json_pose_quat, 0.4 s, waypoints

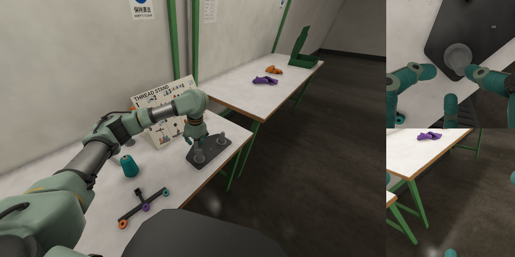R 461 -473 355, 94 -3 -34, -20 -86 -47, 142, tips 0 -82 147, 71 41 147, -71 41 147. L 536 121 116, 11 0 -99, 72 -69 8, 38, tips 0 27 146, 24 -14 147, -24 -13 146. Base. Head 15 40. Camera 107 19 589, 73 20 -65, 26 -97 0
{"right": {"position": [0.461, -0.473, 0.355], "rotation": [0.139, -0.788, 0.227, -0.556], "gripper": 0.142, "thumb": [0.000, -0.082, 0.147], "index": [0.071, 0.041, 0.147], "middle": [-0.071, 0.041, 0.147]}, "left": {"position": [0.536, 0.121, 0.116], "rotation": [0.022, 0.918, 0.393, 0.052], "gripper": 0.038, "thumb": [0.000, 0.027, 0.146], "index": [0.024, -0.014, 0.147], "middle": [-0.024, -0.013, 0.146]}, "base": [0.000, 0.000, 0.000], "head": [0.259, 0.704]}

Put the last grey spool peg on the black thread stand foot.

{"right": {"position": [0.461, -0.472, 0.356]}, "left": {"position": [0.495, 0.204, 0.163], "rotation": [0.140, 0.756, 0.599, 0.224], "gripper": 0.039, "index": [0.024, -0.013, 0.147]}}
